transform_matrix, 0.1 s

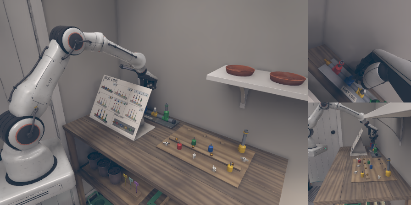R 748 291 149, -1 2 -100, 88 48 0, 5, tips 20 53 177, 34 79 177, 9 79 178, -14 58 83, -30 58 75. Base. Camera 110 -726 639, 52 74 -41, 82 -57 2
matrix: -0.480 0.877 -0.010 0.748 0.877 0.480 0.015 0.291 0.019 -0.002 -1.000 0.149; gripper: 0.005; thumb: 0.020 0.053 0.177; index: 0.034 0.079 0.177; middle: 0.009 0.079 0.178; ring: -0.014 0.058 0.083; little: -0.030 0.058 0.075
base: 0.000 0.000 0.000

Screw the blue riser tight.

matrix: -0.333 0.943 -0.005 0.748 0.943 0.333 0.004 0.292 0.005 -0.003 -1.000 0.149; gripper: 0.000; thumb: 0.022 0.068 0.172; index: 0.032 0.074 0.176; middle: 0.009 0.073 0.175; ring: -0.015 0.059 0.080; little: -0.030 0.059 0.073
